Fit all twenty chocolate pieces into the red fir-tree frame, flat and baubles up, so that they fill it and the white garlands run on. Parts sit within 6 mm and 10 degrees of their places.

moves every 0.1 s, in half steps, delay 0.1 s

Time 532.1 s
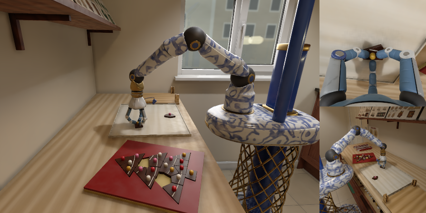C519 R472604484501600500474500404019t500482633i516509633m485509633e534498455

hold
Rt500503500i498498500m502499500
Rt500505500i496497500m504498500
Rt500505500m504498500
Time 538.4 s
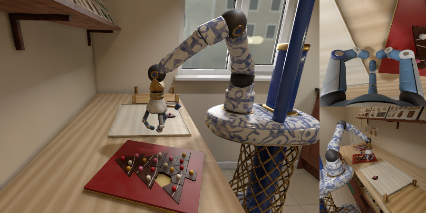C519 R497594445501600500437501422019t500482632i515509632m485509632e562484432

R528500614e486474548
R528500616502498500500e482478550
R528498614502496500500e482480554
R528498614e480484556
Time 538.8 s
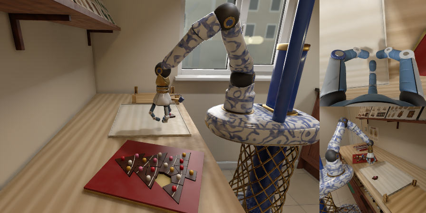C519 R504594471500600500439500421019t500482632i515509632m485509632e559478444

R528500614502498500500e478490556
R528500614500498500500e476492558
R526500610500498500500e476496558
R526500604502498500500e478500556
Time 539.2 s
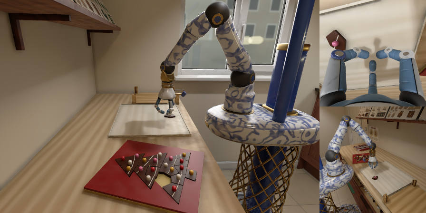C519 R510593496500600499441499419019t500482632i515509632m485509632e554474457

R522502590502498500500e480502550
R518506574e480506542
R510514548e480510528
R504520522e482512516
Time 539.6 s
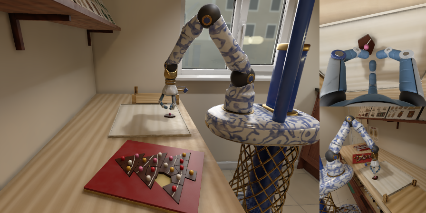C519 R516594517500600499442500418019t500482632i515509632m485509632e550475469

R502514508e490508506
Re496502500
R500500500
hold
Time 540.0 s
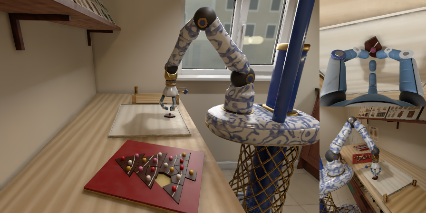C519 R516597520500600500442500419019t500482632i515509632m485509632e547476471

R500502500
R502514498
R502528498
R500530498
